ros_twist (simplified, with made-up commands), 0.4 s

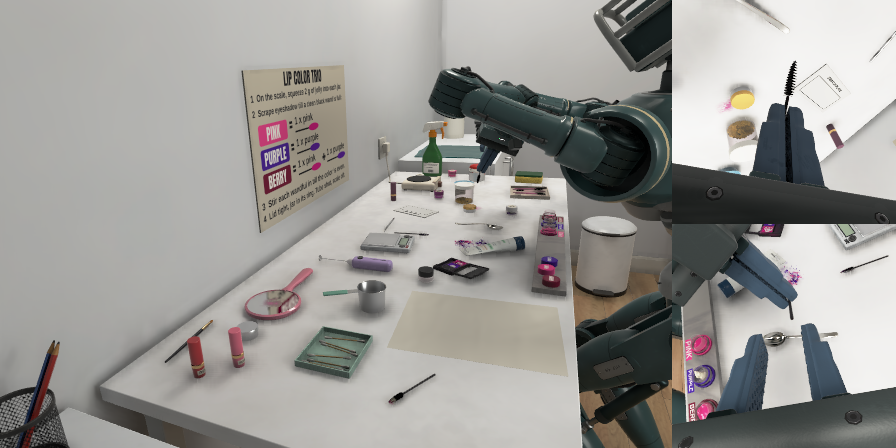R 452 -23 216, -26 71 -65, 94 34 -1, 28. L 426 49 172, 49 -2 -87, 69 62 37, 2. Base. Camera -275 1166 458, 73 -60 -32, -65 -76 -5

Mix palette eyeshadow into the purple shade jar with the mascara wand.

right_twist: {linear: {x: -0.002, y: 0.001, z: 0.001}, angular: {x: 0.01, y: 0.01, z: 0.01}}
right_gripper: {position: 0.028}
left_twist: {linear: {x: -0.004, y: -0.002, z: 0.001}, angular: {x: 0.00, y: 0.01, z: -0.04}}
left_gripper: {position: 0.000}
cmd_vel: {linear: {x: 0.000, y: 0.000}, angular: {z: 0.000}}
